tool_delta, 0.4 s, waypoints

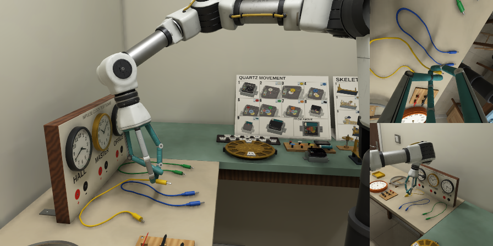R -84 353 717, 27 96 -7, 92 -28 -25, 14, tips 0 28 181, 6 0 199, -6 1 199. Camera 433, 0 27 96, 100 0 0

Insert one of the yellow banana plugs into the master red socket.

R509507493496518445517t500499499i476497490m526499489
